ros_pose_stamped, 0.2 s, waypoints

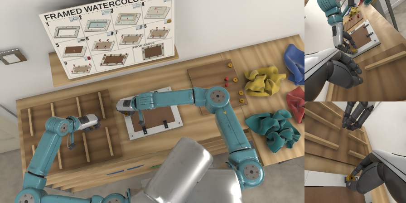R 519 133 864, 0 0 -100, 52 86 0, 8, tips 15 30 124, 15 61 125, 7 45 63. L 473 291 908, 0 0 -100, -36 93 0, 5, tips 15 -37 125, 24 -57 125, 6 -57 126. Base. Camera 65 119 2159, 35 -9 -93, -25 -97 0
right_pose: {position: {x: 0.5193, y: 0.1329, z: 0.8644}, orientation: {x: -0.267, y: -0.964, z: -0.001, w: 0.002}}
right_gripper: {position: 0.0080}
right_thumb: {thumb_x: 0.0153, thumb_y: 0.0300, thumb_z: 0.1242}
right_index: {index_x: 0.0154, index_y: 0.0611, index_z: 0.1251}
right_middle: {middle_x: 0.0065, middle_y: 0.0450, middle_z: 0.0634}
left_pose: {position: {x: 0.4729, y: 0.2915, z: 0.9085}, orientation: {x: -0.183, y: 0.983, z: 0.000, w: 0.001}}
left_gripper: {position: 0.0055}
left_thumb: {thumb_x: 0.0151, thumb_y: -0.0368, thumb_z: 0.1247}
left_index: {index_x: 0.0237, index_y: -0.0571, index_z: 0.1252}
left_middle: {middle_x: 0.0059, middle_y: -0.0575, middle_z: 0.1255}
base: {forward: 0.0000, left: 0.0000, turn_left: 0.000}

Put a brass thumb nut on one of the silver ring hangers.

right_pose: {position: {x: 0.5196, y: 0.1327, z: 0.8602}, orientation: {x: -0.267, y: -0.964, z: -0.001, w: 0.001}}
right_gripper: {position: 0.0000}
right_thumb: {thumb_x: 0.0163, thumb_y: 0.0402, thumb_z: 0.1210}
right_index: {index_x: 0.0166, index_y: 0.0516, index_z: 0.1221}
right_middle: {middle_x: 0.0065, middle_y: 0.0450, middle_z: 0.0633}
left_gripper: {position: 0.0054}
left_thumb: {thumb_x: 0.0152, thumb_y: -0.0368, thumb_z: 0.1248}
left_index: {index_x: 0.0237, index_y: -0.0573, index_z: 0.1248}
left_middle: {middle_x: 0.0059, middle_y: -0.0574, middle_z: 0.1256}
